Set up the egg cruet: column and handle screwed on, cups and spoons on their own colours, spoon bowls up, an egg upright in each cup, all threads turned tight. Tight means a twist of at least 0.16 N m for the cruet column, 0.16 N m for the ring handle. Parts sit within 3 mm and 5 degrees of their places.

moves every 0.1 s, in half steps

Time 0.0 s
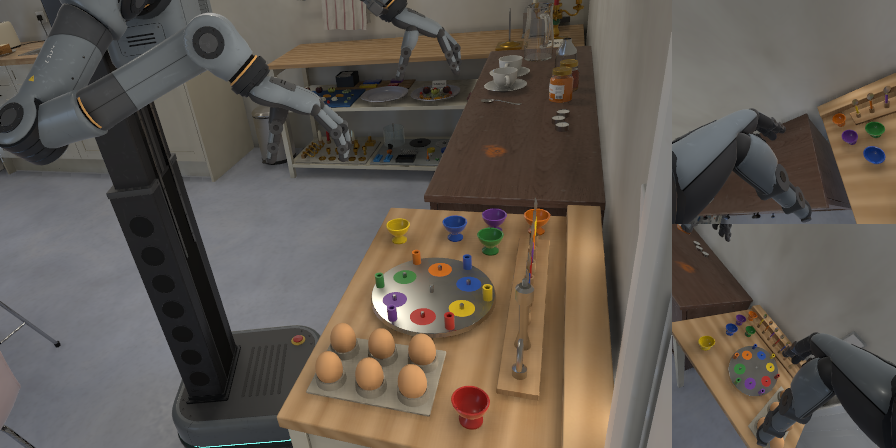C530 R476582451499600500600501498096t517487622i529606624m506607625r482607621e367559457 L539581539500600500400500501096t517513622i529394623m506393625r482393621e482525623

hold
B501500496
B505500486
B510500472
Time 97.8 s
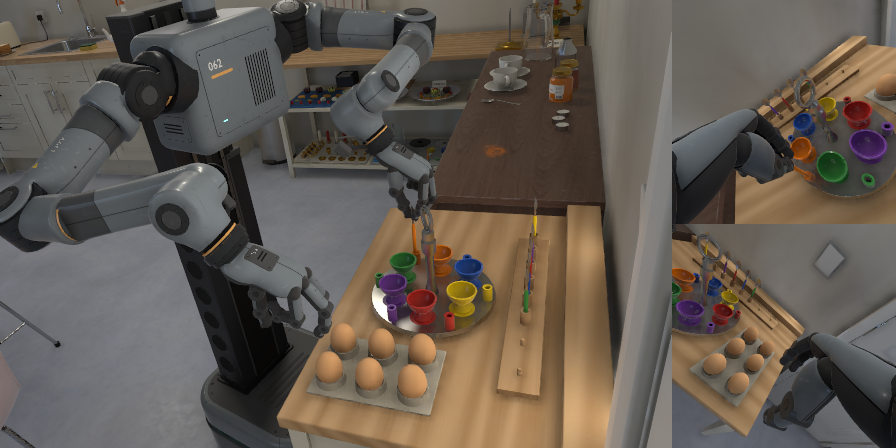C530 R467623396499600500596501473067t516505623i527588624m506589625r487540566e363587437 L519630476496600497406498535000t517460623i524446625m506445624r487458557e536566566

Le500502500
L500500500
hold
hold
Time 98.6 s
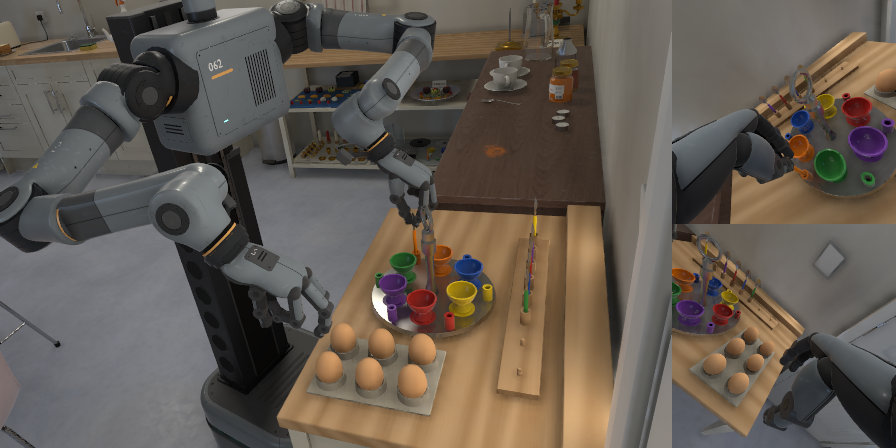C530 R467623396499600500596501473067t516505623i527588625m506589625r487540566e363587437 L519634476496600497406498535000t517460623i524446625m506445624r487458557e535567565

L500510500t501497499i500502499m500501499
L500506500t500501500i500499500m500499500r500501500
Lt500501500i500499500r500501500
L500502502t500502500i500498500m500498500
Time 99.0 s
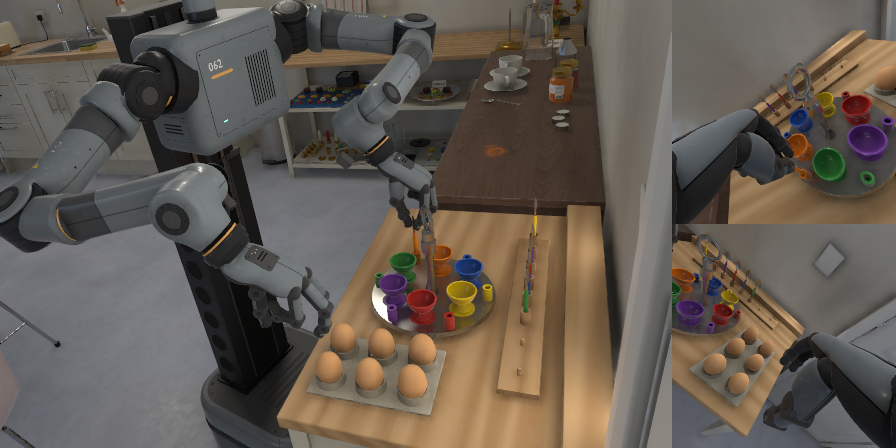C530 R467623396499600500596501473067t516505623i527588624m506589625r487540566e363587437 L519635476496600497406498535001t517462624i524444625m506444624r487458557e535568565

Lt500502500i500497500m500497500
Lt500506500i501494500m500494500r500500502
Lt500510500i501491500m500491500r500501505
Lr500500506
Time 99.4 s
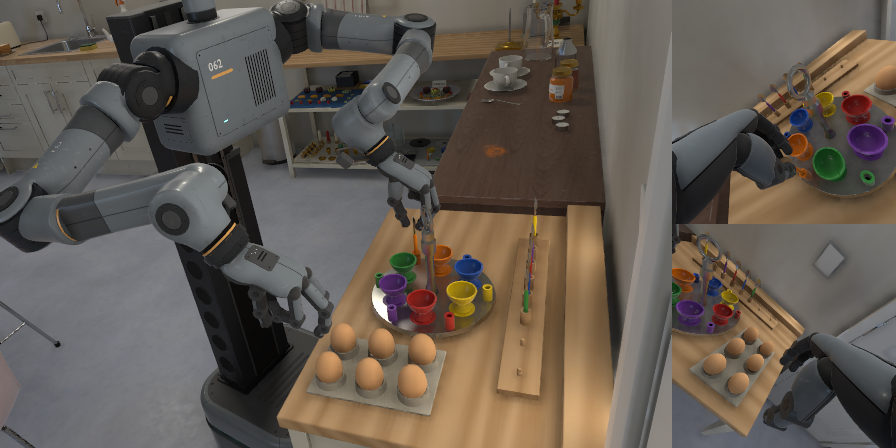C530 R467623396499600500596501473067t516505623i527588624m506589625r487540566e363587437 L519635476496600497406498535015t517469624i525437625m506437624r487459560e535568565

Lr500501506
Li500498500r500501505
hold
Lr500500502
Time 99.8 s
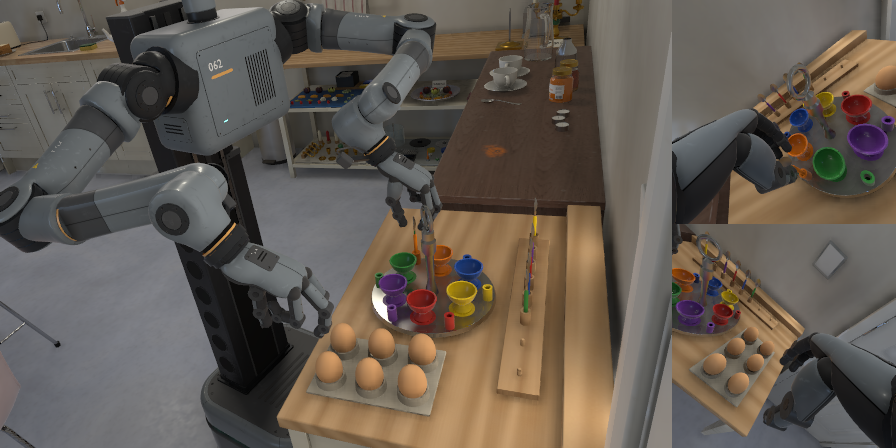C530 R467623396499600500596501473067t516505623i527588625m506589625r487540566e363587437 L519635476496600497406498535022t517472624i525434625m506434624r487460566e535568565

hold
L500490500
L500466500
L510444501t500502500i500498500m500498500
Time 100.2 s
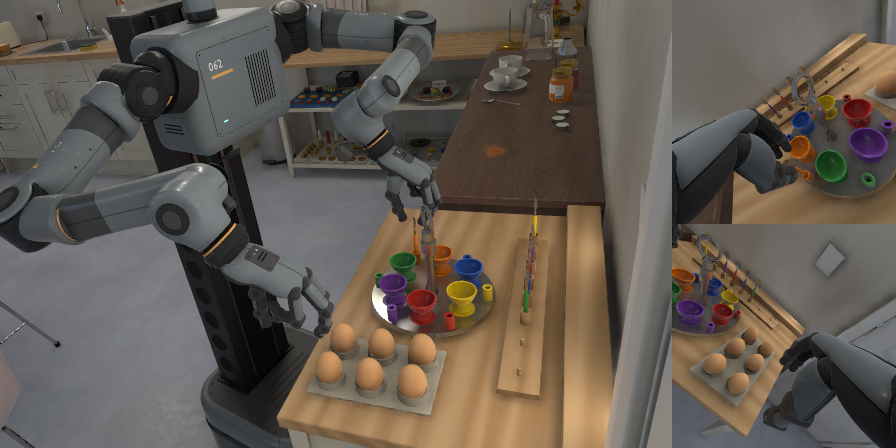C530 R467623396499600500596501473067t516505623i527588624m506589625r487540566e363587437 L519632476496600497406498535022t517472624i525434625m506434624r487460566e536567565

L534432503
L564436506
L589456506502500499500
L605478508
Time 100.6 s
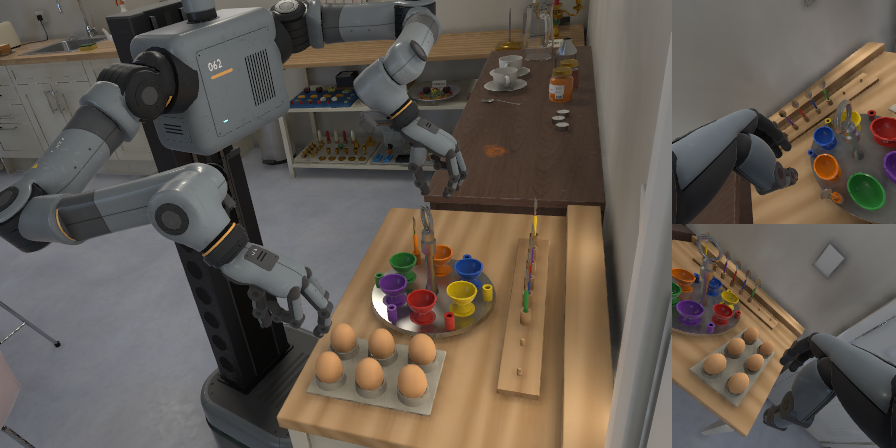C530 R467623396499600500596501473067t516505623i527588625m506589625r487540566e363587437 L535619477497600498406498535026t517474624i525432625m506432624r487460566e537559571

R500500500 L610488507500500498500
L610494507500500498500
L610500507
L609508509500500498500
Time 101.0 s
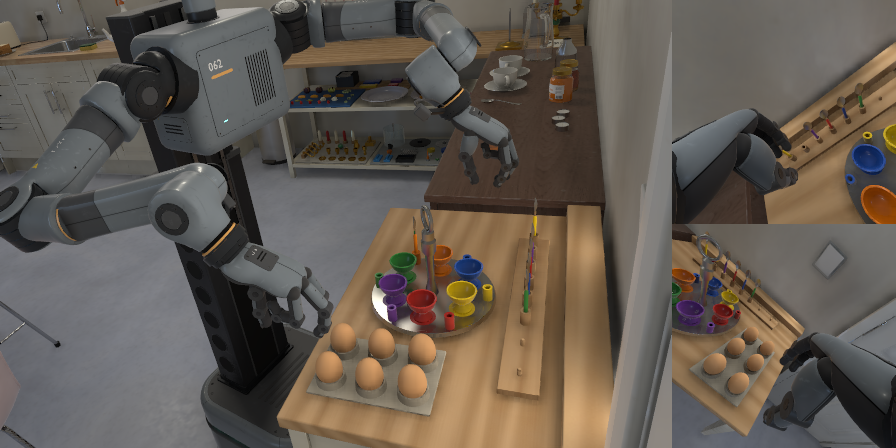C530 R467623396499600500596501473067t516505623i527588625m506589625r487540566e363587437 L558618479498600499406498535026t517474624i525432625m506432624r487460566e538558577

L609514509
L597520508501500496500
L573530504
L547532502
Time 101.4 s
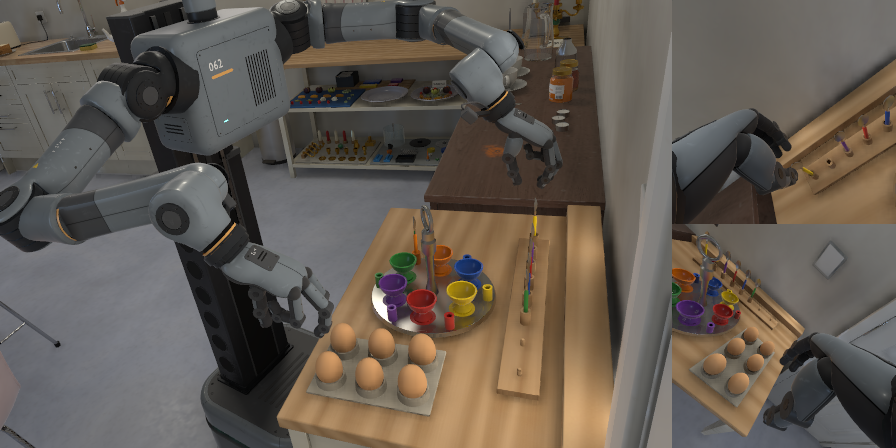C530 R467623396499600500596501473067t516505623i527588625m506589625r487540566e363587437 L577624481499600500406499535026t517474624i525432625m506432624r487460566e538560576

L520518501
L506504501
hold
hold
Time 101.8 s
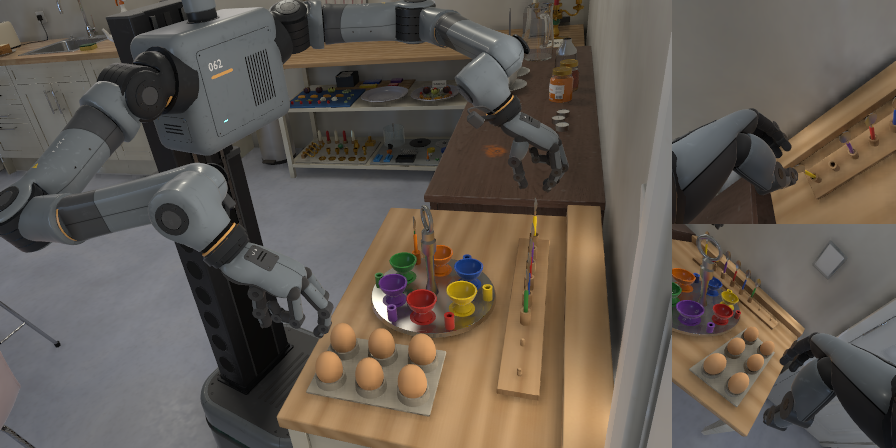C530 R467623396499600500596501473067t516505623i527588625m506589625r487540566e363587437 L579625481500600500406500535026t517474624i525432625m506432624r487460566e538561576

hold
L498514500
L498526500t500496500i500502500m500502500
L498538500t500494500i500505500m500504500
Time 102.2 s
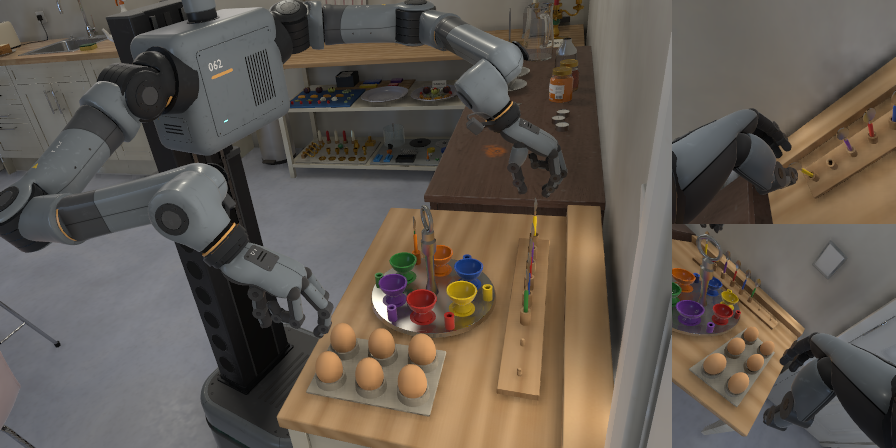C530 R467623396499600500596501473067t516505623i527588624m506589625r487540566e363587437 L579629481500600500406500535024t517473624i525433625m506433624r487460566e538562576

L500542498
L500538500t500495500i500505500m500504500
L500528502t500496500i500505500m500504500
L500514500t500496500i500505500m500504500
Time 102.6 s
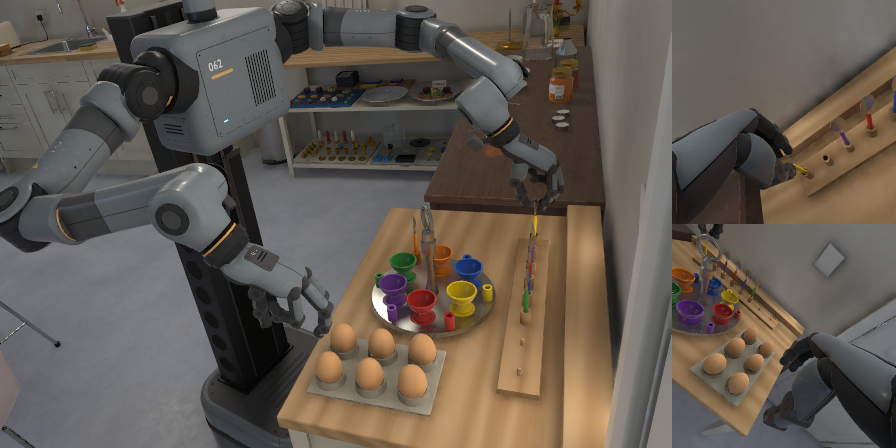C530 R467623396499600500596501473067t516505623i527588624m506589625r487540566e363587437 L579636481500600500406500535012t517467624i525439625m506438624r487460566e537565574

L500504500t500496500i500505500m500504500
Lt500495500i500505500m500504500
Lt500495500i500505500m500504500
Lt500495500i499505500m500505500
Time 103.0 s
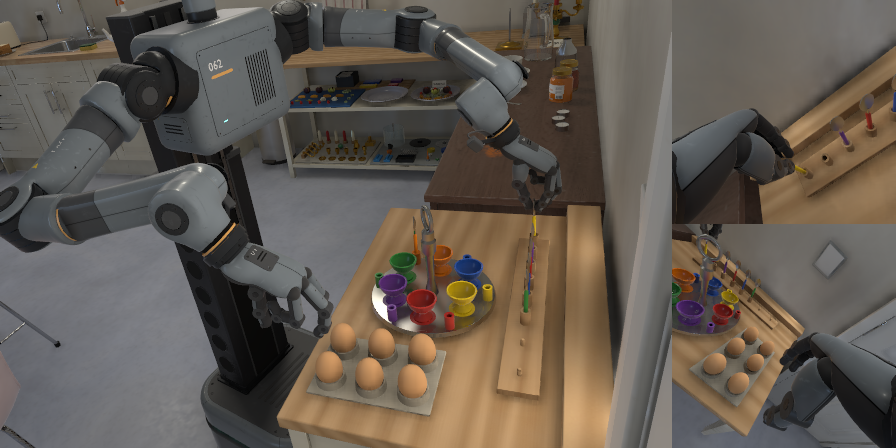C530 R467623396499600500596501473067t516505623i527588624m506589625r487540566e363587437 L579636481500600500406500535002t517462624i524445625m506443624r487460566e537566574

Lt500495500i500505500m500505500
Lt500498500i500501500m500500499
Lt501493497i500503498m500501498r500500499
Lt502488495i500505497m500503497r500500497
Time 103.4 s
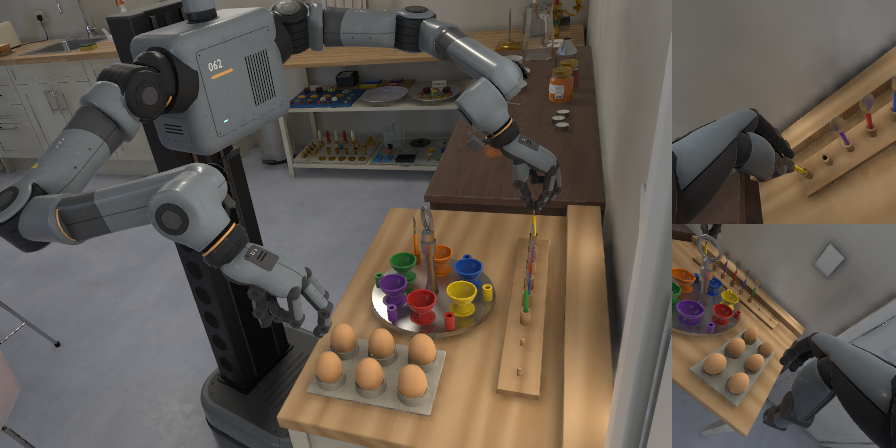C530 R467623396499600500596501473067t516505623i527588624m506589625r487540566e363587437 L579636481500600500406500535000t517461624i524446625m506443624r487460566e537566574

Lt502486495i499507497m500506498
L500496500t501488495r500500497
L500478500r500500497e500498506
L498454500
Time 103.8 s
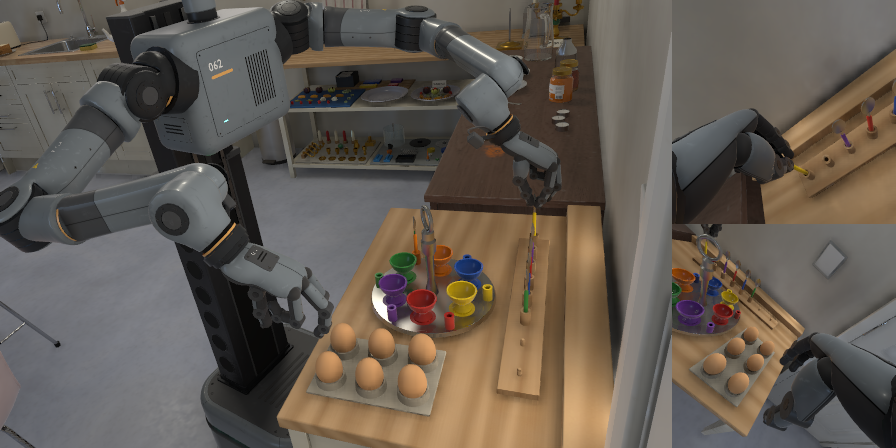C530 R467623396499600500596501473067t516505623i527588624m506589625r487540566e363587437 L579634481500600500406500535000t517460623i524446625m506444624r487460562e537565575

L491436494r500500497
L484424482
L465440458500500498500r500499497
L446460437499502498500
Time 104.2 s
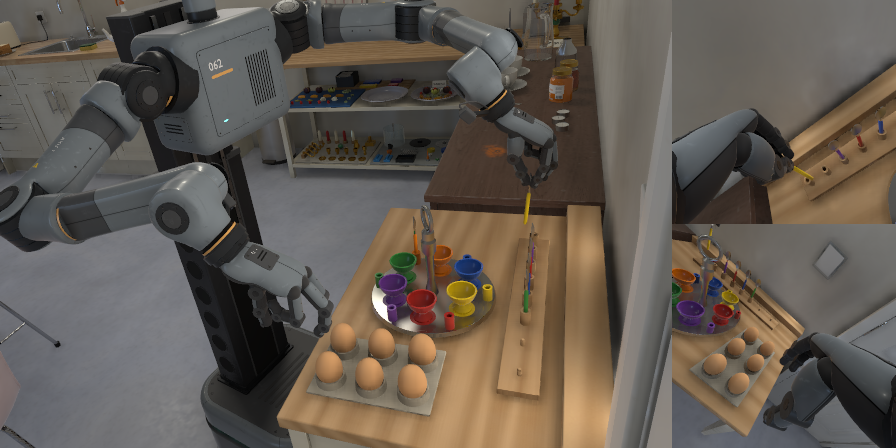C530 R467622396499600500596501473067t516505623i527588624m506589625r487540566e363587437 L575621476501600500406501535000t517460623i524446625m506444624r487459559e538560573

L439474425
L437480422500500498500t502488496r500499498
L435486424
L434490426499500498500
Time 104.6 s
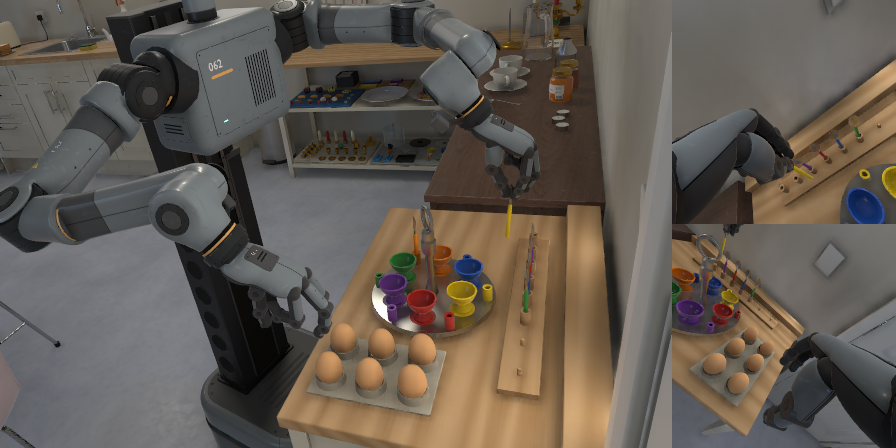C530 R467623396499600500596501473067t516505623i527588624m506589625r487540566e363587437 L560616458502600499406502535000t517460623i524446625m506445624r487458557e535558558

L438496427
L442504429499500498500
L452516445499500496500
L467524461
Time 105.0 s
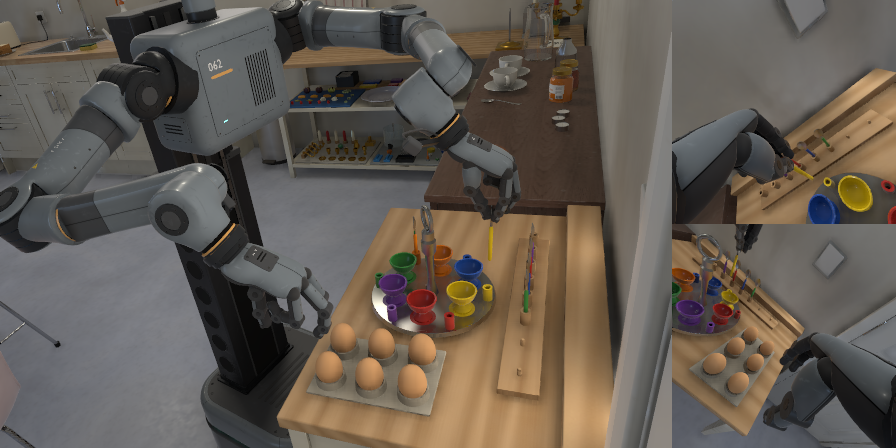C530 R466623396499600500596501473067t516505623i527588625m506589625r487540566e363587437 L549618444504600499407504535000t517460623i524446625m506445624r487458556e528559544

L484518482
hold
L501500502
hold
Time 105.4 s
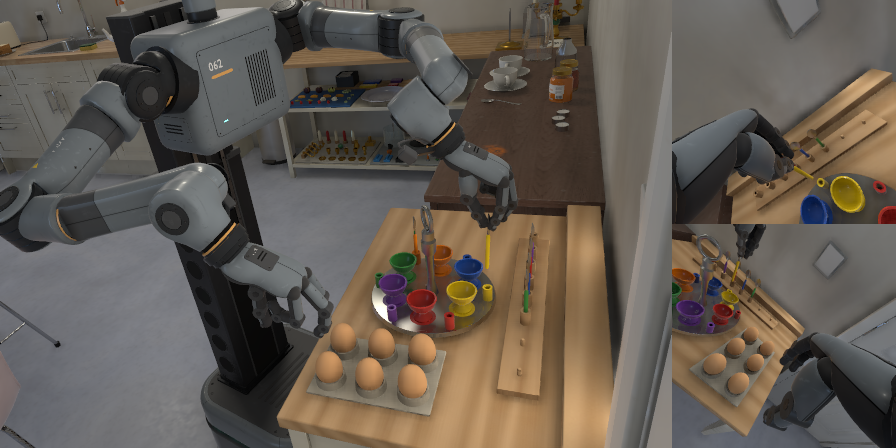C530 R467623396499600500596501473067t516505623i527588625m506589625r487540566e363587437 L548619443504600499407504535000t517460623i524446625m506445624r487458556e526560541

L500502500
L499514498499500504500
L499526496499500506500e496522499
L499532498
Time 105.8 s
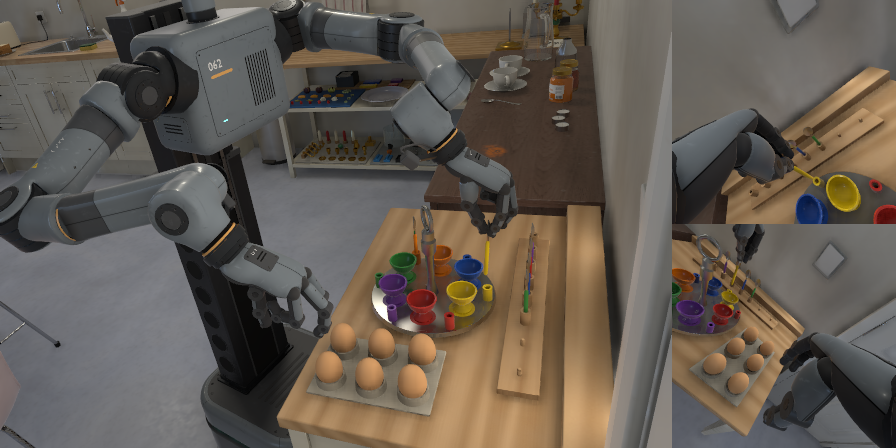C530 R467623396499600500596501473067t516505623i527588625m506589625r487540566e363587437 L547623442502600498406502535000t517460623i524446625m506445624r487458556e526562541

L498534500
L500530500
L500526500
L500522500
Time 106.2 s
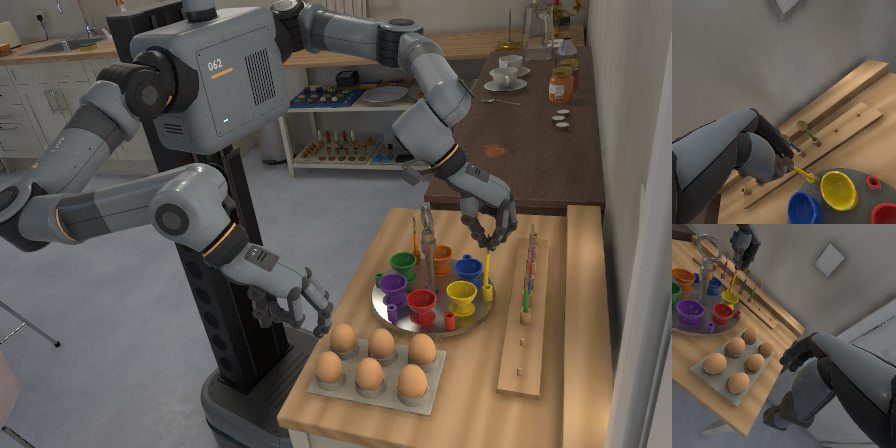C530 R467623396499600500596501473067t516505623i527588625m506589625r487540566e363587437 L547629442502600498406502535000t517460623i524446625m506445624r487458556e525565540

L500516500
L500512502
hold
hold
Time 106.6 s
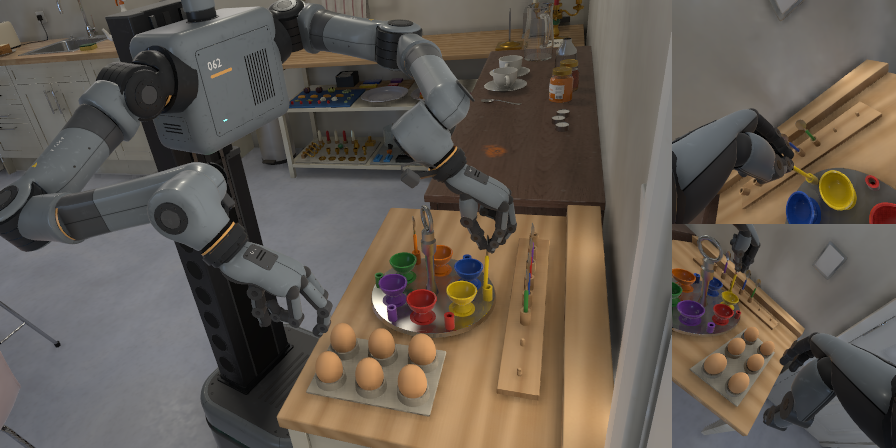C530 R466622396499600500596501473067t516505623i527588625m506589625r487540566e363587437 L547630442502600497407503536000t517459623i524446625m506445624r487458556e525566540

hold
hold
L501502502
L501494502
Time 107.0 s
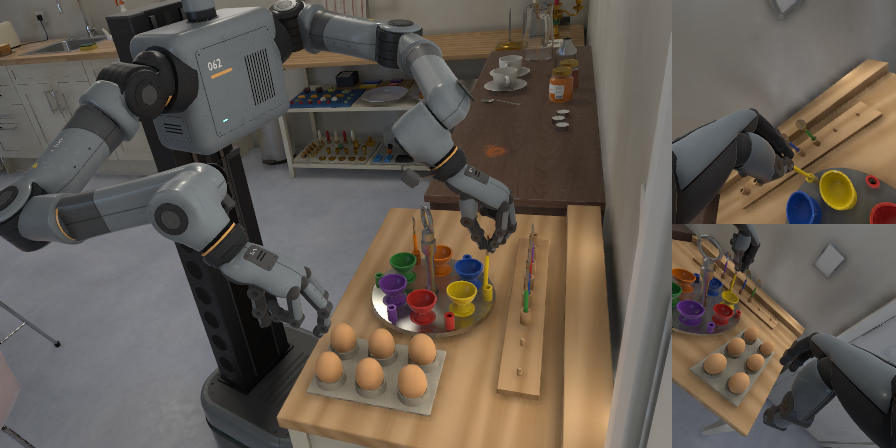C530 R466623396499600500596501473067t516505623i527588624m506589625r487540566e363587437 L547630442502600498407502535000t517459623i524446625m506444624r487458556e525566540

L502488500t501489496m500505497r500499500
L502484500
L501488502500500498500
L501496502501500496500
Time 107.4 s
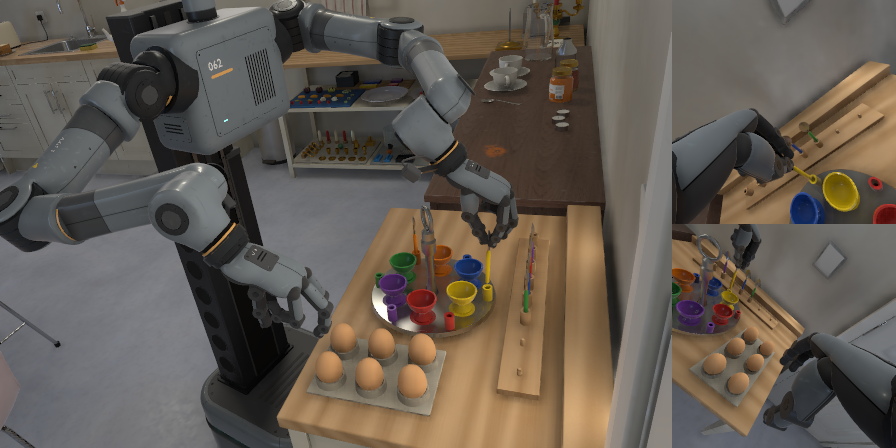C530 R467623396499600500596501473067t516505623i527588625m506589625r487540566e363587437 L548627442503600498407503535000t517459623i524446625m506444624r486457556e525564540

L502506500501500496500
L500514500
L500518500
L500516500
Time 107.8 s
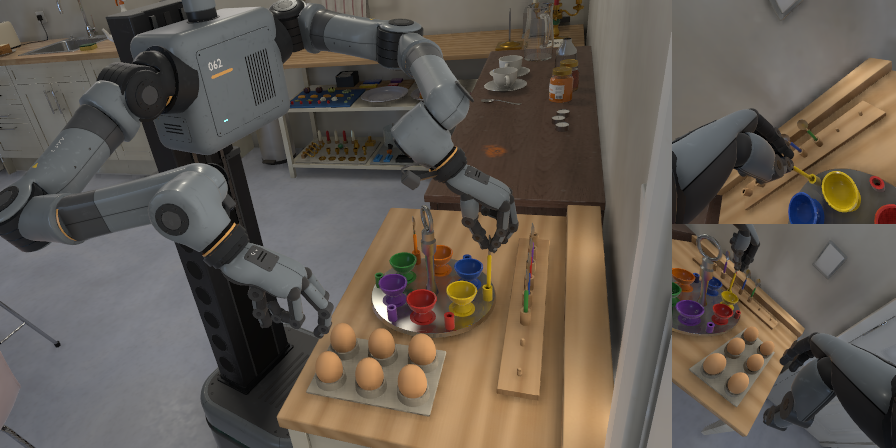C530 R467623396499600500596501473067t516505623i527588625m506589625r487540566e363587437 L548630442504600498407504535000t517459623i524446625m506444624r486457556e525565540

L500510500
hold
hold
hold
L500508500
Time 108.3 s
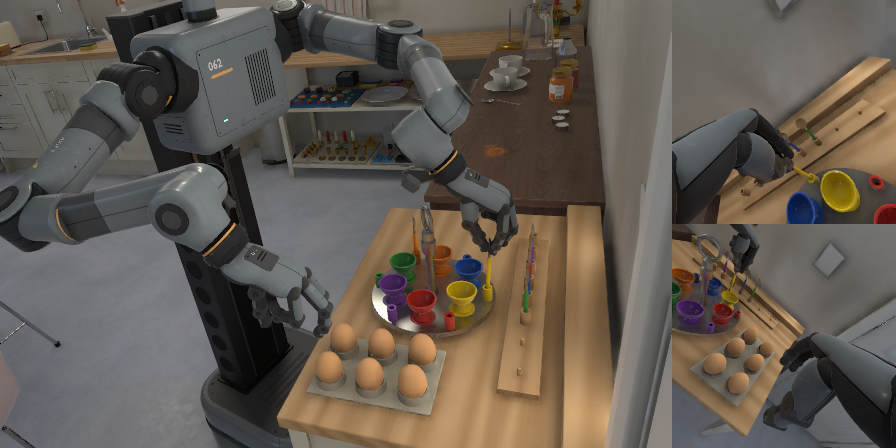C530 R467623396499600500596501473067t516505623i527588625m506589625r487540566e363587437 L548631442504600498407504535000t517459623i524446625m506444624r486457556e525566540

L500516500
L500518502
L500514500t501492498i500506498m500504499
L500510500t500497499i500502499m500501499
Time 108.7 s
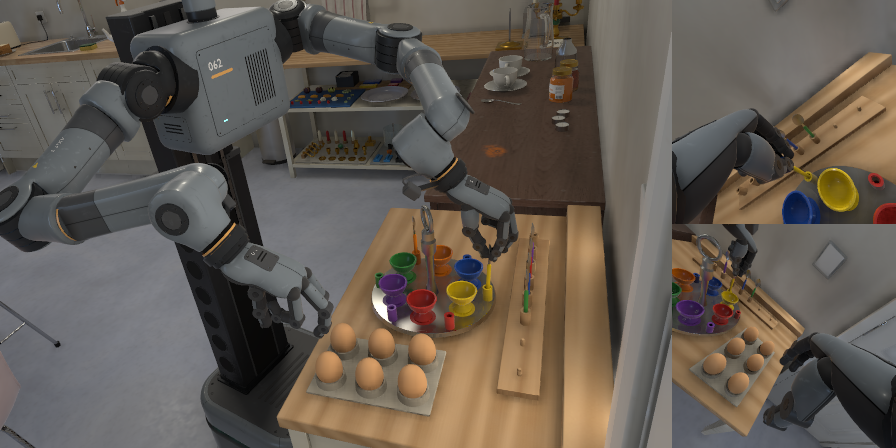C530 R467623396499600500596501473067t516505623i527588625m506589625r487540566e363587437 L548635442504600498407504535000t517460623i524446625m506444624r486457556e524567539

L500506500t500501500i500499500m500499500
Lt500501500i500498500
Lt500502500i500498500m500498500
Lt500502500i500498500m500498500
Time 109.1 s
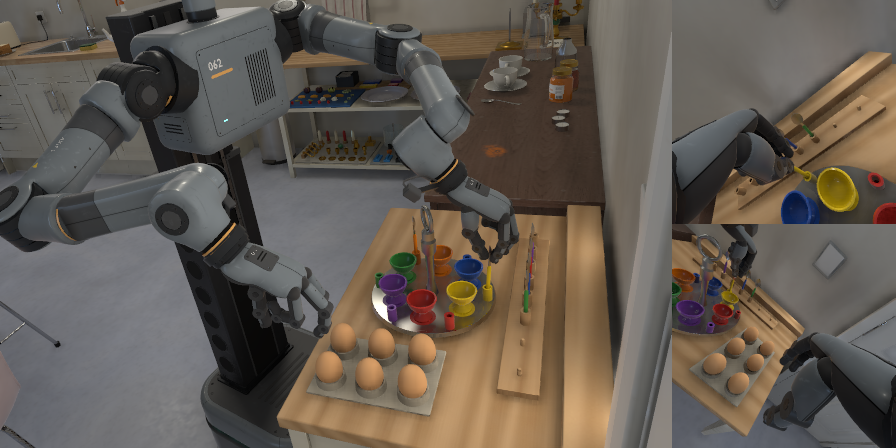C530 R467623396499600500596501473067t516505623i527588624m506589625r487540566e363587437 L548635442504600498407504535002t516462623i524444625m506442624r486457556e524567539

Lt500506500i501493500m500494500r500501502
Lt500510500i501490500m500491500r500501505
Lm500494500r500503507
Lt500506500r500502507
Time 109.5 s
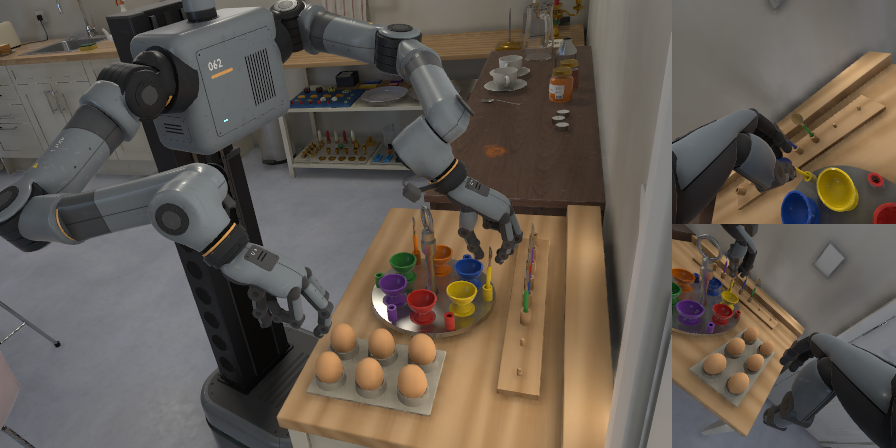C530 R467623396499600500596501473067t516505623i527588625m506589625r487540566e363587437 L548635442504600498407504535018t516470623i525435625m506435624r487459561e524567539

Lm500499500r500501505
L500498500r500500503
L500480502t500501500r500500502
L501460502t500503500i500499500m500498500
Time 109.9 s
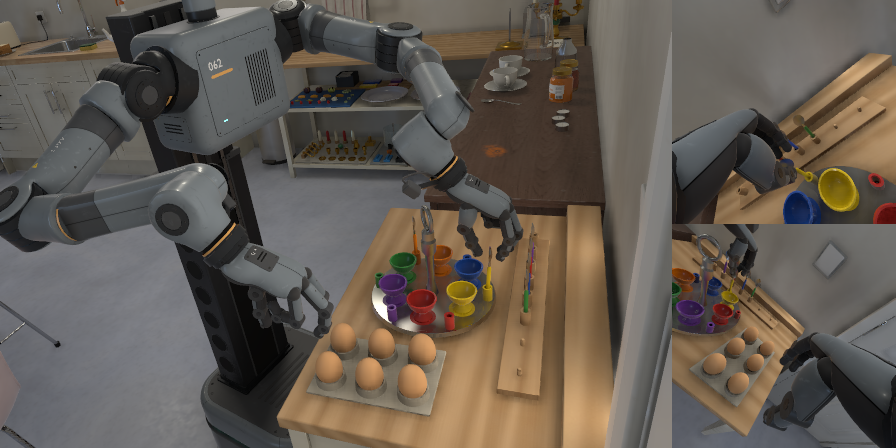C530 R467623396499600500596501473067t516505623i527588624m506589625r487540566e363587437 L548633442504600498407504535022t516472623i525434625m506434624r487460566e524567539

L515446512
L533442525501500502500i500499500
L552454538i500499500
L569470546501502504500e527496548
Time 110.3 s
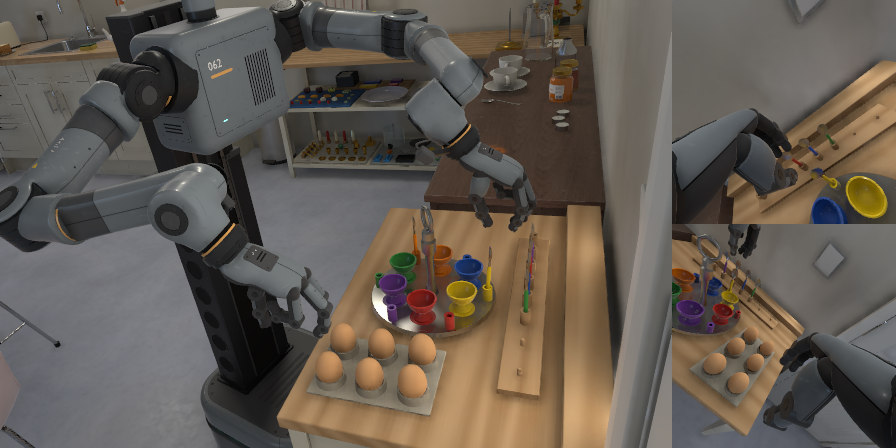C530 R466623396499600500596501473067t516505623i527588625m506589625r487540566e363587437 L554623447503600499407503536026t516475623i525433625m506432624r487460567e529561545

L575486552
L572498551501500504500
L552514538
L533528523
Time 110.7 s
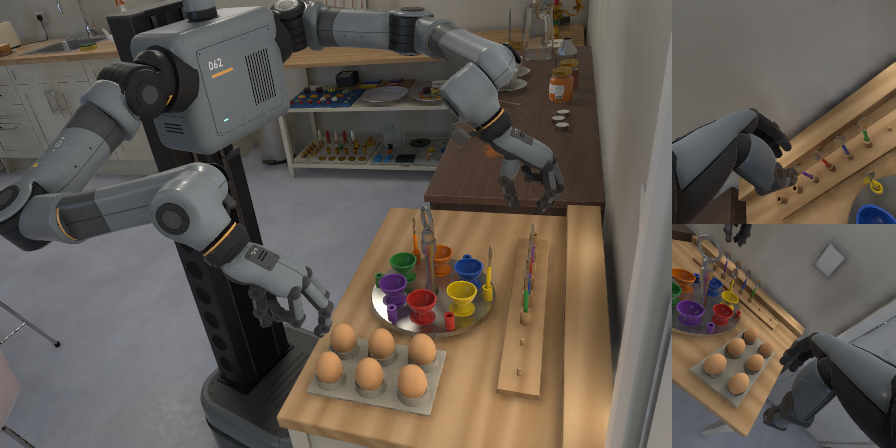C530 R467623396499600500596501473067t516505623i527588624m506589625r487540566e363587437 L569623458500600499407500536026t516474623i525432625m506432624r487460567e533562554

L516522510
L505508503500500500500
hold
hold
hold
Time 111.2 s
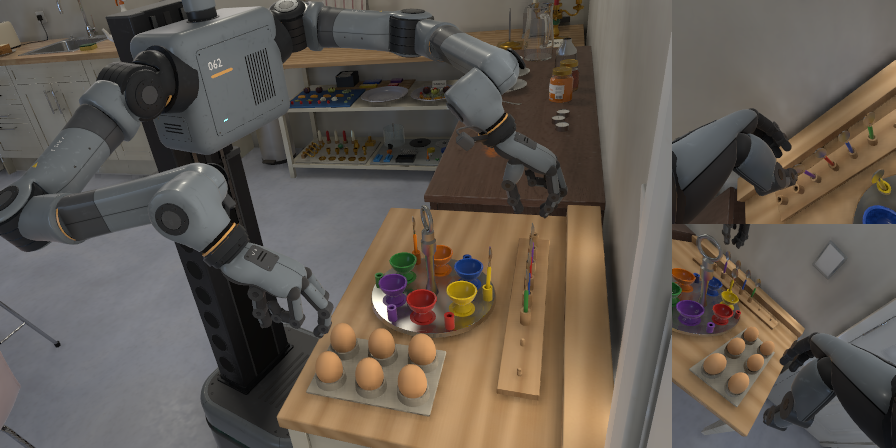C530 R467623396499600500596501473067t516505623i527588625m506589625r487540566e363587437 L570625459500600499407500536026t516474623i525432625m506432624r487460567e533563555

hold
L502512499
L502526499t501498500i500503500m500502500
L502538500t501495500i499506500m500504500
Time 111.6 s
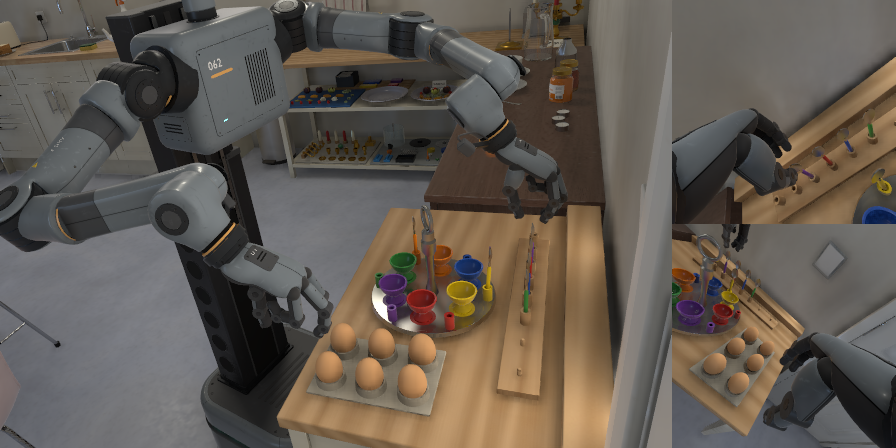C530 R467623396499600500596501473067t516505623i527588624m506589625r487540566e363587437 L571629458500600499407500536024t517474623i525433625m506433624r487460567e533564555

L502540500
L502536500t500496500i499506499m500504500
L500528500t500497500i499506499m500504500
L498514501t500497500i500505500m500504500
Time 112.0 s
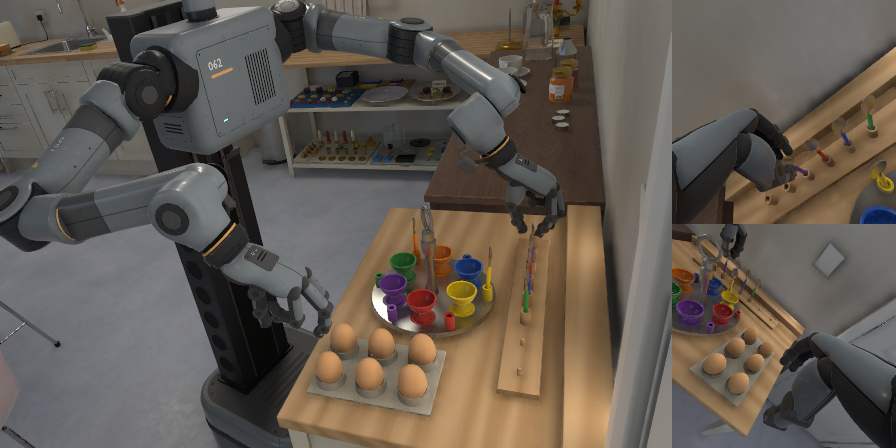C530 R467623396499600500596501473067t516505623i527588624m506589625r487540566e363587437 L571636458500600500407500536013t517469623i525441624m506438624r487460567e532568554

Lt500497500i500504500m500504500
Lt500497500i500504500m500504500
L502500500t500496500i500505500m500504500
Lm500505500
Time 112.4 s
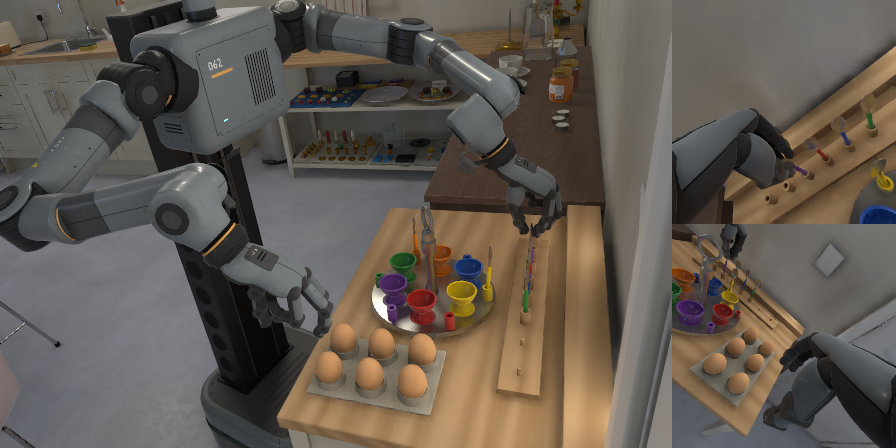C530 R467623396499600500596501473067t516505623i527588625m506589625r487540566e363587437 L571636458500600499407500536006t517466623i524445624m506442624r487460567e532568554

Lt500496500i500504500m500505500
Lt500496500m500505500
Lt500499500i500501500m500500499
Lt500494498i500503499m500501499r500500499
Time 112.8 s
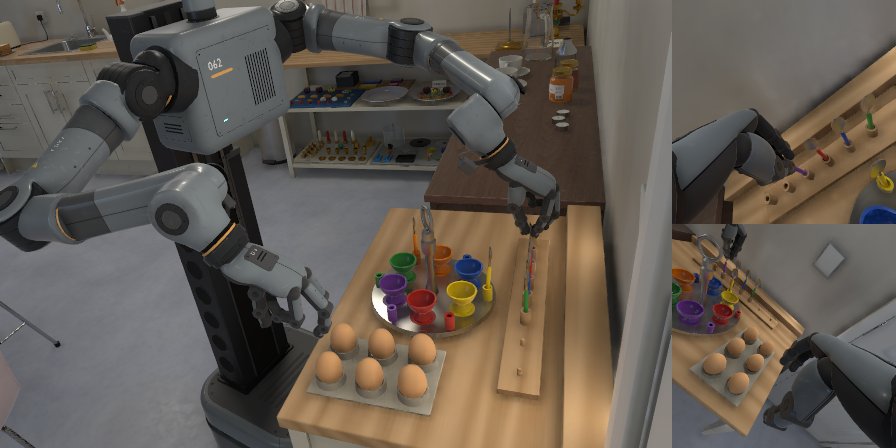C530 R467623396499600500596501473067t516505623i527588624m506589625r487540566e363587437 L571636458500600499407500536001t517464624i524447625m506446624r487460567e532568554

Lt501489496i500506497m500503497r500500497
L500496500t501488495m500505497
L500476500t501488496i499507497m500506497r500500497
L498452501m500506498r500500497
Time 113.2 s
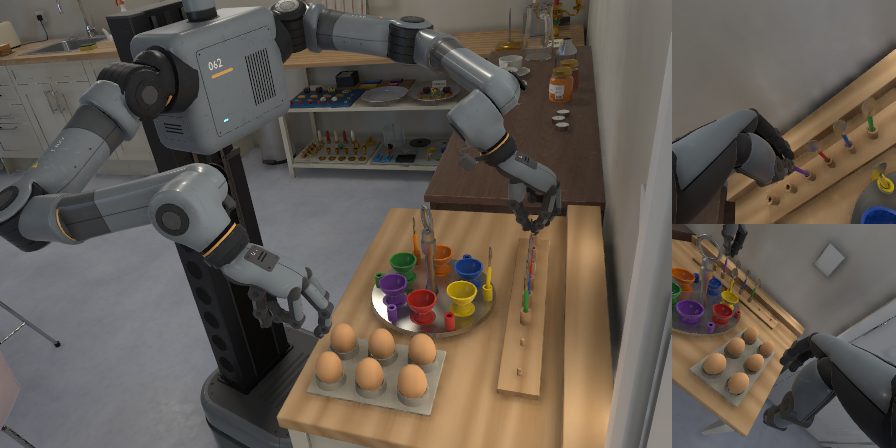C530 R467623396499600500596501473067t516505623i527588625m506589625r487540566e363587437 L571634458500600499407500536000t517461623i524448624m506446623r487460564e532567554

L487432501t501489497r500500497
L473422499m500505498r500500497
L451424492
L428436482r500499497
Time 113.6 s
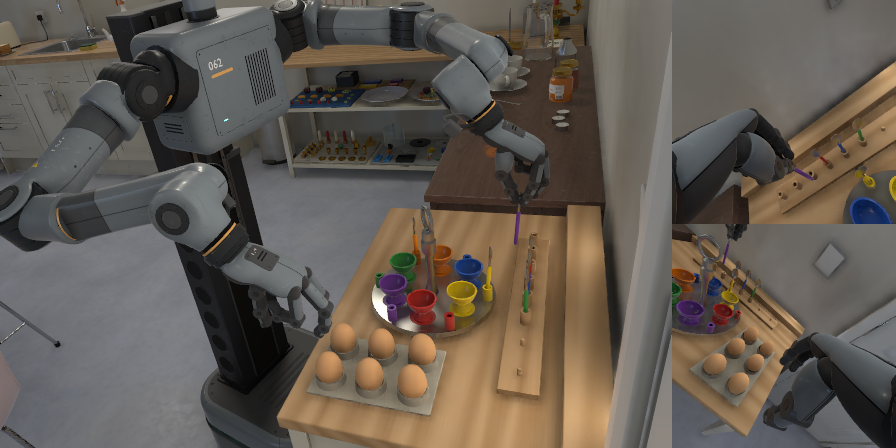C530 R467623396499600500596501473067t516505623i527588625m506589625r487540566e363587437 L563617457500600499407501536000t517461623i524448624m506446624r487460560e534560556

L415454468
L412472457502502500500
L411488451500514500500r500499498e480502456
L412498449500526498500
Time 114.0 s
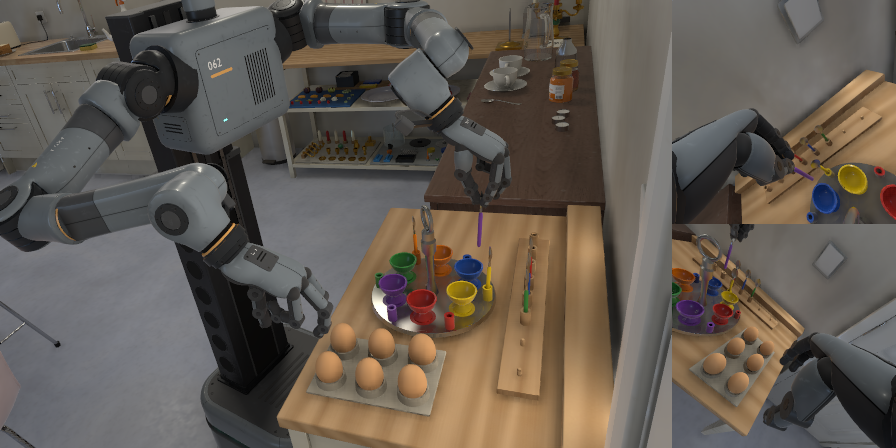C530 R466623396499600500596501473067t516505623i527588625m506589625r487540566e363587437 L544612447500600499409501542000t517461623i524448624m506446624r487458557e531557549

L414506449499534498500
L411512453497534497500
L408516458497532497500
L406516466497526497500
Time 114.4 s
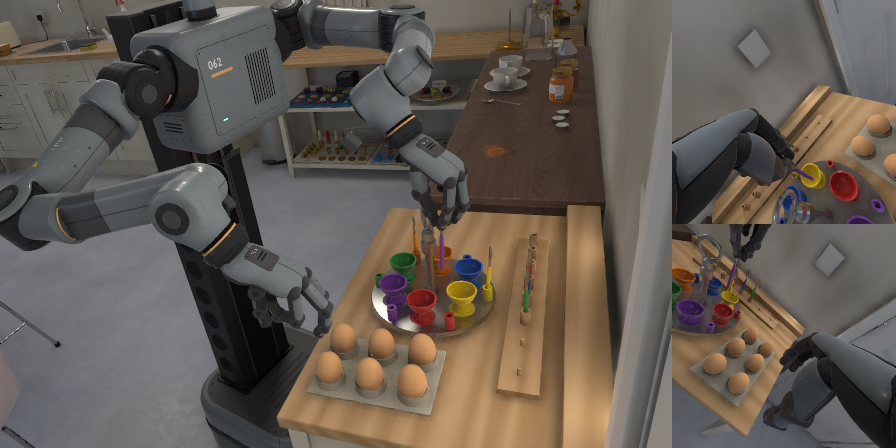C530 R467623396499600500596501473067t516505623i527588625m506589625r487540566e363587437 L525614437503600497422504563000t517461623i524448624m506446624r487458557e527558542

L403516475499516498500
L406518487
L420518496e480512474
L439516503e486516484
